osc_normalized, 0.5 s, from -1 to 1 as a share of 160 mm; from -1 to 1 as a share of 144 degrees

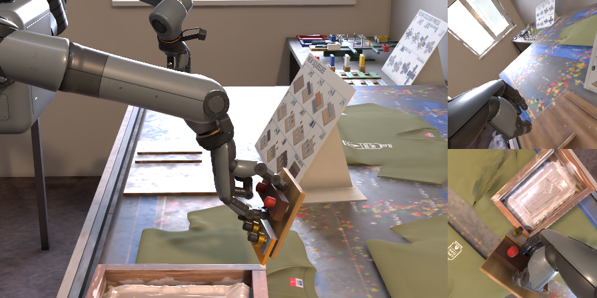R 589 -358 175, 89 14 -44, -43 -8 -90, 30, tips 17 23 123, 26 69 124, 6 70 125, -14 43 56. L 402 409 193, -1 0 -100, -12 -99 0, 21, tips 17 -28 124, 25 -65 125, 6 -65 125, -13 -40 67. Base. Camera 493 -1540 657, 1 95 -32, 100 -1 0

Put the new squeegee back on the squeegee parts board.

[0.000, 0.000, 0.000, 0.000, 0.000, 0.000, 0.69, 0.000, 0.000, 0.000, 0.000, 0.000, 0.000, 0.000, 0.000, 0.000, 0.000, 0.000, 0.000, 0.000, 0.000, 0.000, 0.000, 0.000, 0.000, 0.56, 0.000, 0.000, 0.000, 0.000, 0.000, 0.000, 0.000, 0.000, 0.000, 0.000, 0.000, 0.000, 0.000, 0.000, 0.020]
